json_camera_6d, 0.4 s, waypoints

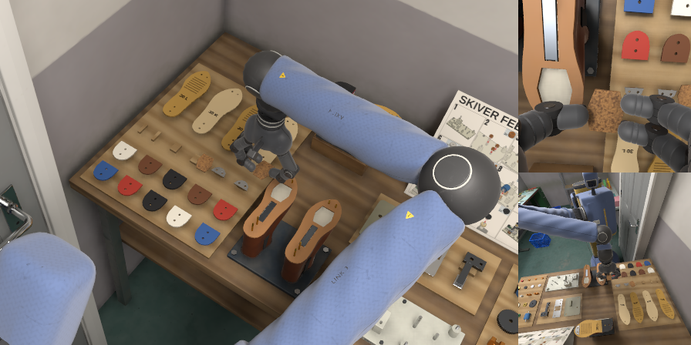R 10 -6 1530, -8 58 81, -84 -48 26, 30, tips 0 -27 158, 15 25 160, -15 25 160. Base. Camera 1384, 8 -59 -81
{"arm": {"position": [0.010, -0.006, 1.530], "rotation": [-0.538, 0.659, -0.526, -0.839, -0.477, 0.261], "gripper": 0.030, "thumb": [0.000, -0.027, 0.158], "index": [0.015, 0.025, 0.160], "middle": [-0.015, 0.025, 0.160]}, "base": [0.000, 0.000, 0.000]}

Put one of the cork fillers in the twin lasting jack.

{"arm": {"position": [0.090, 0.039, 1.488], "rotation": [-0.528, 0.661, -0.533, -0.845, -0.471, 0.253], "gripper": 0.015, "thumb": [0.000, -0.022, 0.156], "index": [0.015, 0.020, 0.158], "middle": [-0.015, 0.020, 0.158]}, "base": [0.000, 0.000, 0.000]}
